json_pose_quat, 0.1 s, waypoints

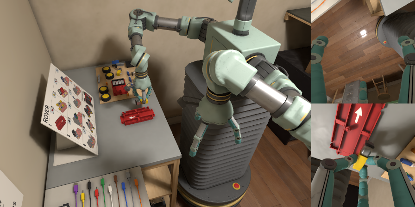R 425 -129 73, 0 0 -100, -11 -99 0, 19, tips 0 -21 147, 13 8 144, -14 9 145. L 332 370 313, 0 0 -100, 0 -100 0, 142, tips 0 82 147, 71 -41 147, -71 -41 147. Base. Camera 596 734 825, -20 -72 -67, -96 28 -2
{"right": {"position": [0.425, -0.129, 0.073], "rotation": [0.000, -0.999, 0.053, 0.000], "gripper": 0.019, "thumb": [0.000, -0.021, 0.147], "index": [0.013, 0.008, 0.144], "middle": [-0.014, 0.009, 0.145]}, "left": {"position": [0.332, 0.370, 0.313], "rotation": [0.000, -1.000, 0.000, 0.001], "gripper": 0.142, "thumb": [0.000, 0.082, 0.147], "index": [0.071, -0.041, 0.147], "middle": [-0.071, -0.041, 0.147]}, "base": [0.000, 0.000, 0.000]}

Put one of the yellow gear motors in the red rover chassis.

{"right": {"position": [0.427, -0.120, 0.046], "rotation": [0.000, -1.000, -0.007, 0.000], "gripper": 0.005, "thumb": [-0.001, -0.003, 0.138], "index": [0.013, -0.001, 0.142], "middle": [-0.005, -0.007, 0.136]}, "left": {"position": [0.333, 0.370, 0.313]}, "base": [0.000, 0.000, -0.001]}
